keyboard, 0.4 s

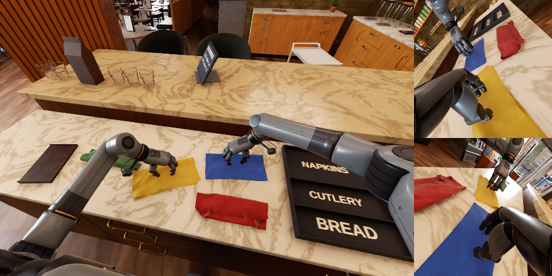R 129 602 440, 1 100 -2, -100 1 2, 40, tips 16 19 124, 26 75 125, 6 75 125, -15 75 121. L -179 604 382, -2 100 1, -96 -1 -28, 40, tips 17 -19 123, 26 -75 125, 6 -75 125, -15 -75 121. Base. Head 12 46. Camera 644, 0 72 70, 100 0 0

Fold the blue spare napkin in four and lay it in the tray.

R> a1 f21 L> f21 x1
